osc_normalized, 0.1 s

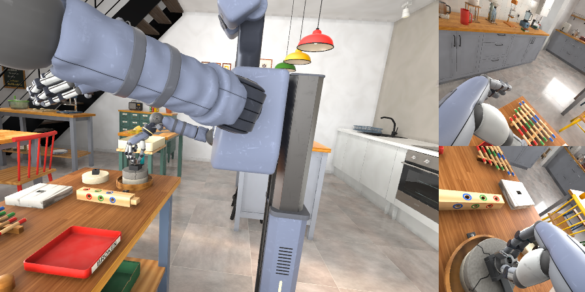R 550 -326 133, 1 0 -100, 77 64 0, 17, tips 15 31 125, 24 62 126, 6 64 126, -10 40 66, -22 39 60. L 471 194 431, 75 -30 -58, -37 -93 0, 96, tips 15 12 123, 21 -106 124, 4 -106 125, -13 -107 122, -28 -104 102. Base. Camera 54 682 436, 9 -98 -19, -99 -10 8

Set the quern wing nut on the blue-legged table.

[0.000, 0.000, 0.000, 0.000, 0.000, 0.000, 1.00, 0.003, 0.043, -0.019, -0.003, -0.019, -0.007, -0.003, -0.020, -0.010, 0.000, 0.000, 0.000, 0.000, 0.000, -0.006, 0.000, 0.000, 0.000, 0.000, 0.000, 0.000, -1.00, 0.000, 0.000, 0.000, 0.000, 0.000, 0.000, 0.000, 0.000, 0.000, 0.000, 0.000, 0.000, 0.000, 0.000, 0.000, 0.000, 0.000, 0.000]
